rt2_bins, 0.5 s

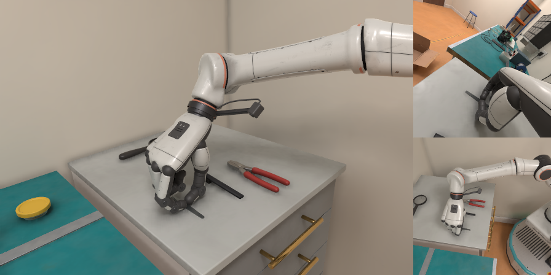R 308 643 -2, 0 0 -100, -71 71 0, 0, tips 24 56 154, 26 77 156, 9 62 98, -14 58 87, -31 57 79. Camera -219 565 364, 93 5 -37, 3 -100 -4

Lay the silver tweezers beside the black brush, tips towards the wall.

0 128 128 126 128 128 128 255 127 123 129 127 133 128 128 128 128 128 128 128 128 128 128
